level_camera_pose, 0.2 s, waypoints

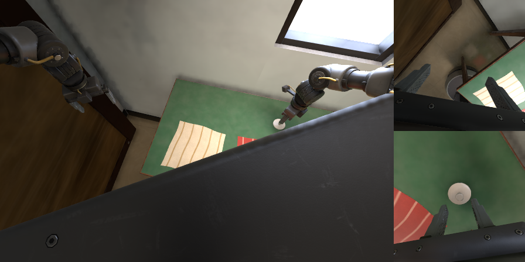R 425 780 416, 0 100 0, 73 0 69, 46. L -385 607 382, 0 100 0, 94 0 34, 110. Base. Head -20 66. Camera 862, 0 91 41, 100 0 0
R606695354500600500573500569046 L404652346500600500594500534110 B500500500 E500500

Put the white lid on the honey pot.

R606697354
